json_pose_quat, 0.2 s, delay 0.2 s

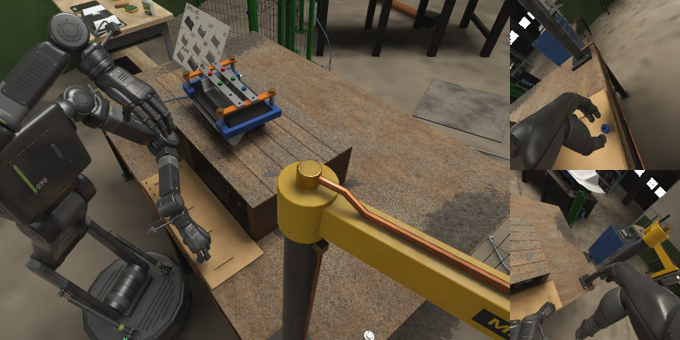R 432 70 638, -1 0 -100, 100 0 -1, 96, tips 15 -12 123, 21 106 124, 4 106 125, -13 107 122, -28 104 102. L 445 62 46, -1 0 -100, -93 38 1, 31, tips 16 -23 125, 24 -69 125, 6 -70 125, -10 -40 66, -21 -39 60. Base. Camera 885 -399 1090, -27 63 -73, 94 33 -5
{"right": {"position": [0.432, 0.070, 0.638], "rotation": [0.001, -0.707, -0.707, 0.003], "gripper": 0.096, "thumb": [0.015, -0.012, 0.123], "index": [0.021, 0.106, 0.124], "middle": [0.004, 0.106, 0.125], "ring": [-0.013, 0.107, 0.122], "little": [-0.028, 0.104, 0.102]}, "left": {"position": [0.445, 0.062, 0.046], "rotation": [0.002, 0.558, -0.830, -0.004], "gripper": 0.031, "thumb": [0.016, -0.023, 0.125], "index": [0.024, -0.069, 0.125], "middle": [0.006, -0.070, 0.125], "ring": [-0.010, -0.040, 0.066], "little": [-0.021, -0.039, 0.060]}, "base": [0.000, 0.000, 0.000]}

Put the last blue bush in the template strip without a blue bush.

{"right": {"position": [0.431, 0.071, 0.638]}, "left": {"position": [0.445, 0.061, 0.043], "rotation": [0.000, 0.558, -0.830, -0.002], "thumb": [0.015, -0.023, 0.125], "little": [-0.022, -0.039, 0.059]}}
